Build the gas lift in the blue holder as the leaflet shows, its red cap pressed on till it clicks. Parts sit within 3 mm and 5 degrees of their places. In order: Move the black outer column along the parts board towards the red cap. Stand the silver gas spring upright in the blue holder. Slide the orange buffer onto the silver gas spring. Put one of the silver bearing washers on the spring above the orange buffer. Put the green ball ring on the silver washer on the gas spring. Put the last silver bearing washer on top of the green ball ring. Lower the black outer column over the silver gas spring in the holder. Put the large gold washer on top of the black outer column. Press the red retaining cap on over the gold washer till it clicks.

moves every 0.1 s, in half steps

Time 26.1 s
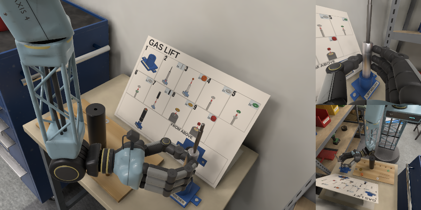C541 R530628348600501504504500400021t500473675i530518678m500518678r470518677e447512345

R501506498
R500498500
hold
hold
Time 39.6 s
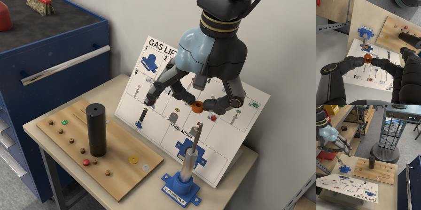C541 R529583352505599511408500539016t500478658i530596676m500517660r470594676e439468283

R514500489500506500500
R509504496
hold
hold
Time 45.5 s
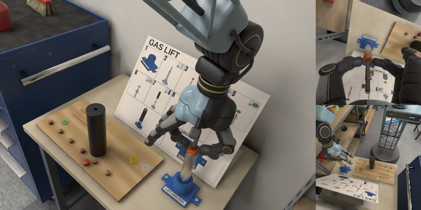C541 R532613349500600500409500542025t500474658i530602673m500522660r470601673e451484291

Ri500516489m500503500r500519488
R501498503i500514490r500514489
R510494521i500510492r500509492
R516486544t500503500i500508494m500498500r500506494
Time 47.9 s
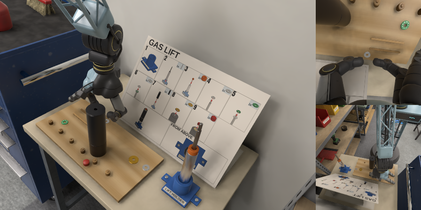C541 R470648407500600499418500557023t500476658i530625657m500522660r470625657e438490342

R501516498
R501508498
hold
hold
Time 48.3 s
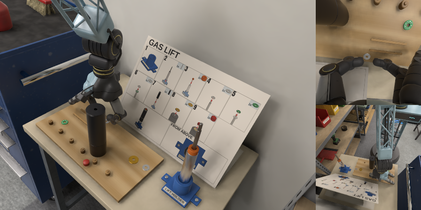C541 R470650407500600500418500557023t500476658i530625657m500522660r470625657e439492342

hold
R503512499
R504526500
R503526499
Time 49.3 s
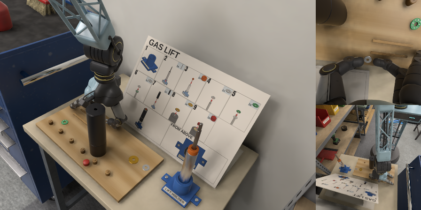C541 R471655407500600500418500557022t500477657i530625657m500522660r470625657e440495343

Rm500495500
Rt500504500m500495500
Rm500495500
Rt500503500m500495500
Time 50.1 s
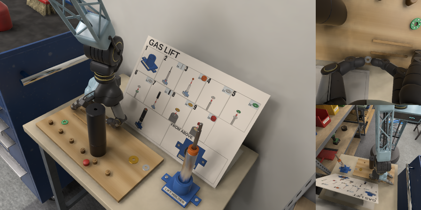C541 R471655407500600500418500557014t500479657i530620661m500516659r470620661e440495343

Ri500492506r500492506
Ri500492506r500492506
hold
Ri500492506r500492506
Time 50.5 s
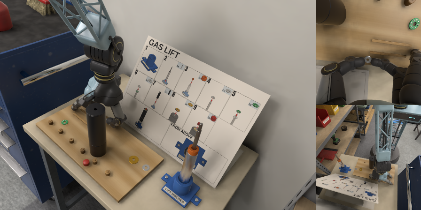C541 R471655408499600500418499557014t500479658i530617663m500516660r470617663e440495343

R501500498t500504498m500495497r500492506
R502480496t500506497i500492506m500491496
R504454496499500497500i500492505r500492505
R509424491500498496500t500507497i500493505r500493505
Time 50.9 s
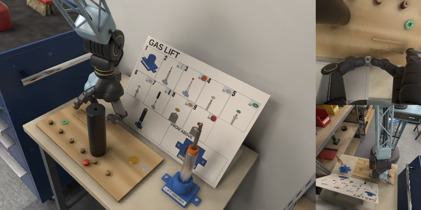C541 R472648407500600501418500557013t500479658i530608670m500516660r470608670e439492341

R514404485501496498500i500494504r500494504
R520396483503496499500i500494503m500490495r500494503
R524400479503496499500i500499500r500499500
R530404472503494499500i500499500r500499500
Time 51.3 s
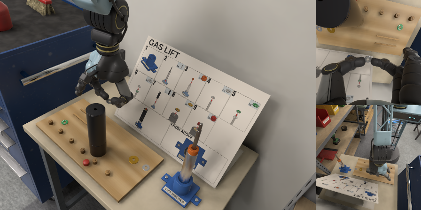C541 R476626403502600503416500554013t500480658i530603672m500516660r470603672e435477331

R537410463503494499500i500496502r500496502
R549420453503496499500
R556430447503496499500
R561440441503496499500i500497501r500497501
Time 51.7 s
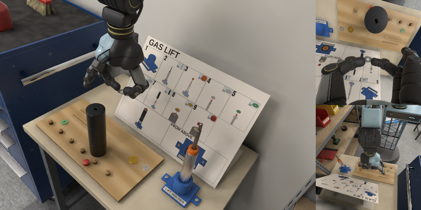C541 R487609392503600505414500551013t500480658i530599675m500516660r470599675e434468317

R566448437503496499500
R569454434501496498500i500497501r500497501
R571458435503496499500
R569462434503494499500
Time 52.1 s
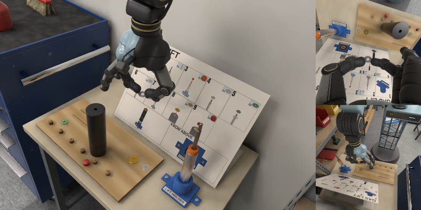C541 R500600380503600507412499548013t500480658i530596676m500516660r470596676e435465304

R573462431504496497500
R570462432504496497500
R570460432501496498500
R571462431501496498500
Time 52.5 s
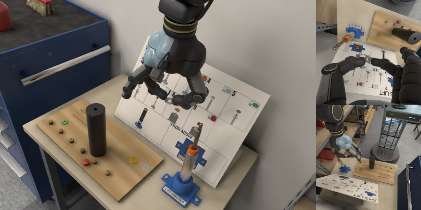C541 R517591363504600509410500544013t500480658i530596676m500516660r470596676e437466292

R569464434504496497500
R559468445
R547476456501498498500
R534490472
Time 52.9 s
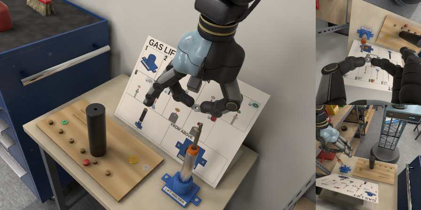C541 R529585352505599511409500542013t500480658i530596676m500516660r470596676e439468284

R522500482500498500500
R511506492
R505504498
hold
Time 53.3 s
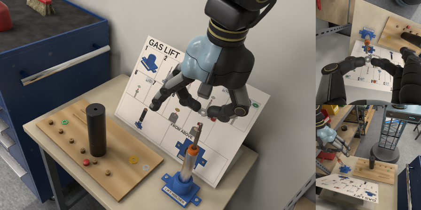C541 R531585350505599511409499542013t500480658i530596676m500516660r470596676e441470283

R500500500
hold
R500500500
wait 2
R500502500
R499506497
R498510495
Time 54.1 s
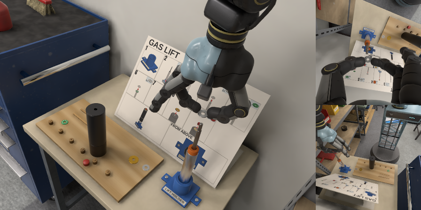C541 R531586350505599511409500542013t500480658i530596676m500516660r470596676e441470283

R499510493e503504490
R501508494e505504491
R500508496e503502495
R500510496e502502496
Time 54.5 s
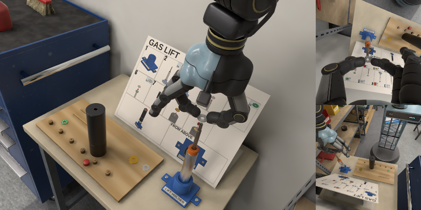C541 R531588348505599511409500542013t500480658i530596676m500516660r470596676e442470282

R500512496e502504496
R498510495
R500510496
R500508500
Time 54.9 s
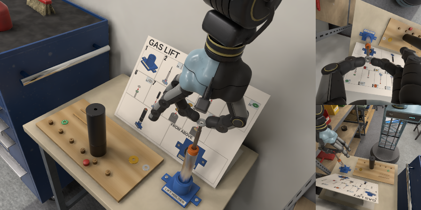C541 R531591347505599511409500542013t500480658i530596676m500516660r470596676e442471281

R501506503
R502506505
R502506505
R503506504
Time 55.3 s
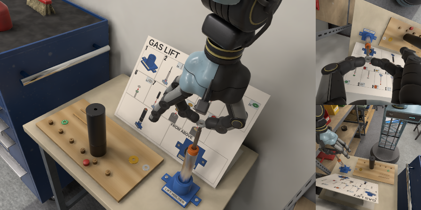C541 R532592349505599511409500542013t500480658i530596676m500516660r470596676e443472282

R501504503
R499502502497500501500
R500504500493500501500
R500506500489500504500
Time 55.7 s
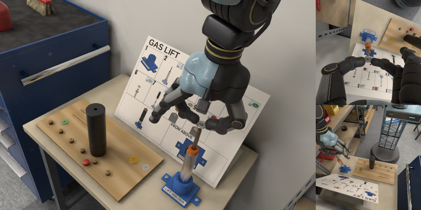C541 R532593349504600508409500542013t500480658i530596676m500516660r470596676e444473284

R498508499488500505500
R500510500491500504500
R500512500494500504500
R500512500494500504500
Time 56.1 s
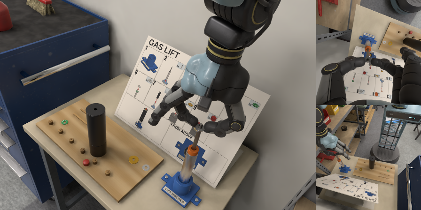C541 R532595348501600502409500542013t500480658i530596676m500516660r470596676e445476288

R500508500495500502500
R499504502
hold
hold
hold
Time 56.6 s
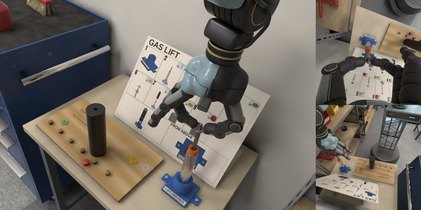C541 R532596348500600500409500542013t500480658i530596676m500516660r470596676e446477290

R500500500t500504498i500499500m500494497r500499500
Rt500501500i500499500m500499500r500499500
R500502500t500499500i500501500m500501500r500501500
Ri500501500r500501500
Rt500498500m500502500
Rt500496500i500510494m500504500r500510494
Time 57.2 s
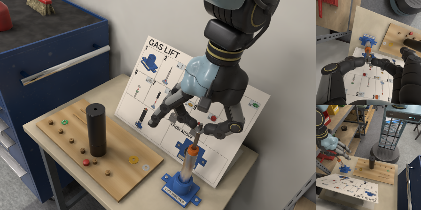C541 R532597348500600500409500542015t500479658i530596676m500517660r470596676e446477290

Ri500517490m500505500r500517490
Ri500519488r500519488
Ri500515490r500515490
R502496505i500512492r500511492
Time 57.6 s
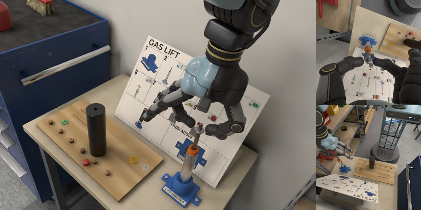C541 R532597348500600500409500542023t500476658i530615665m500522661r470615665e446477290

R510490525i500509494r500508494
R505492547i500506495r500506495
R476512562r500504497
R442530565i500502498
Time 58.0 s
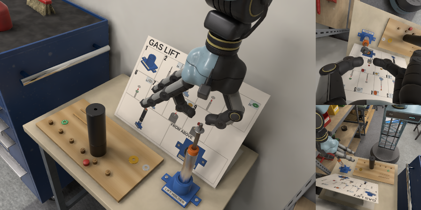C541 R531596357500600500409500542023t500475658i530622660m500522661r470623658e447478295

R429538565i500505496r500501499
R428544567
R432548569i500503498
R433546571500502500500r500504497
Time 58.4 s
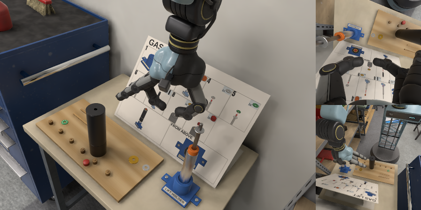C541 R518605370500600499409500542023t500475658i530625657m500522661r470622660e444477304

R431546570
R430546568r500504496
R425546559r500501499e494506538
R417546552502500501500e491504536
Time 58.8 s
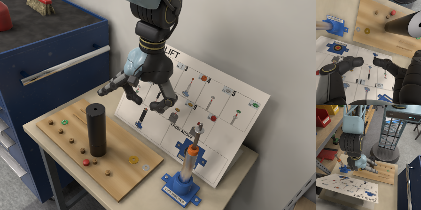C541 R501616386500600499410501543023t500475658i530624657m500522661r470625656e443478314

R413546543
R409544537
R406542531
R405542524
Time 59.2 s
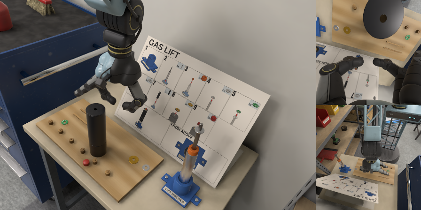C541 R481626395500600500410500543023t500475658i530624658m500522661r470625657e439477323

R403542518
R401540515
R402540513
R401542515
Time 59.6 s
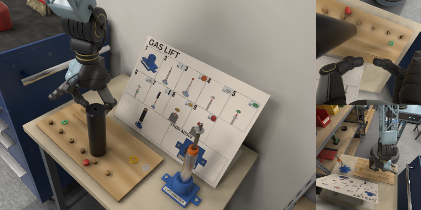C541 R460635399501600500410500543023t500475658i530624658m500522661r470625657e432475333

R401542515499502502500
R408540514
R428540509
R452538507
